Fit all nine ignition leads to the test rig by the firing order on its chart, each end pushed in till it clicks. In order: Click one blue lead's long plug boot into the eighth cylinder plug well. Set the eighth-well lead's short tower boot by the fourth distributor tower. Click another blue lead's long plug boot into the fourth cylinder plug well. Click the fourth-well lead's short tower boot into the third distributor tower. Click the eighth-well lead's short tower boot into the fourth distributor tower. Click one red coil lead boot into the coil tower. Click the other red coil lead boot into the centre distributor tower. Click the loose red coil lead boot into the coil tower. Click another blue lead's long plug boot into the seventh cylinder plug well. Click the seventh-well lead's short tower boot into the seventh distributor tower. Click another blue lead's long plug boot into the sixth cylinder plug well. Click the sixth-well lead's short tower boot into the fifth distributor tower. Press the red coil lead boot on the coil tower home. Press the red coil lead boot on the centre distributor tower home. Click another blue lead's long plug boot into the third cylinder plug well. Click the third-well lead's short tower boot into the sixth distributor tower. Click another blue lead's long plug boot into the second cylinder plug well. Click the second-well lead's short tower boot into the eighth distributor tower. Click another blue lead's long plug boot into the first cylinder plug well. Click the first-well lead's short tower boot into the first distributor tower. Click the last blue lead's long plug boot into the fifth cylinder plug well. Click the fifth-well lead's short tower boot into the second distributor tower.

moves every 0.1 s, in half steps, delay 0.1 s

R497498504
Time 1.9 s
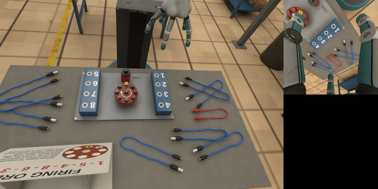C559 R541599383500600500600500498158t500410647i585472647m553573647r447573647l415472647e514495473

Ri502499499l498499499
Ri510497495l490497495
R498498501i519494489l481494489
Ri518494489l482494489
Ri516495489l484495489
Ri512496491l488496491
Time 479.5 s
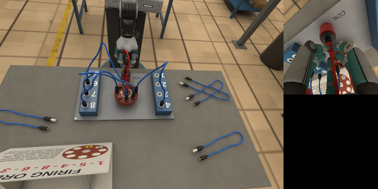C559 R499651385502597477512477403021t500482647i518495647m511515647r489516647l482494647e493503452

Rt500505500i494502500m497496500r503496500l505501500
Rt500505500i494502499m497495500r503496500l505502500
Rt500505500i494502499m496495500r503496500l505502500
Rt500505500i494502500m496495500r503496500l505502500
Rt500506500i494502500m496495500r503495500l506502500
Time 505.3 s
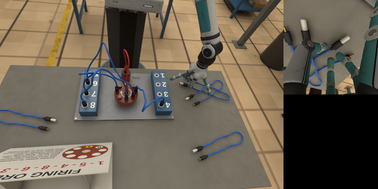C559 R591676382499600500537500593024t500478645i610464632m511515646r488516646l387463629e543541435

R488528512t500505498i501500499m498497498r503496498l503501502
R492528506t500513493i497501503m494491495r507491495l505502505
R497522504t500514493i494502505m492489494r508489494l506502505
R498508501499500498500t500506497i493502506m496494497r504494497l506502505
Rt500500501i494502505m499499500r499498500l505502504
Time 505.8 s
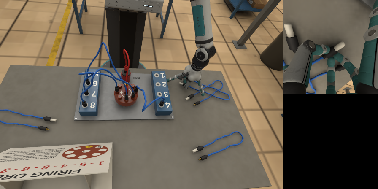C559 R590682384500600500537500593015t500484643i607465635m509512644r492513643l394465635e544543434

Rt500499501m500501501r499499501l504502503
Rt500498501i499500500m501501501r498500501l500501500
Rt500499500i501500499r499500500l499499499
Rt500501500m500499500r500499500
R496502502t500501499i503499498m500499499r499500500
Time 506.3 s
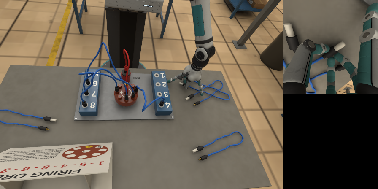C559 R590683384500600500537500593018t500481644i601467639m509513645r492514644l397467638e544543434

R496500502t500501499m500500499r499500500
R498502501t500500499m501500499
hold
hold
hold
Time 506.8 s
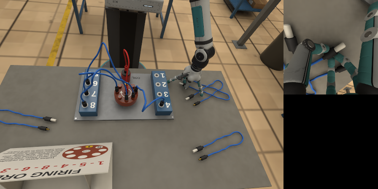C559 R590683384500600500537500593020t500481643i604466637m510514644r491515644l397466637e544544434

Rt500497502i509497492m502502502r497501502l491498492
Rt500501500i507498494m500499500r499498500l495499496
Rt500506498i502499498m497495498r502495498l501501501
Rt500508497i496501503m496494497r504494497l506502505
Ri495502504l506502505
Ri496501503r503494497l506502504
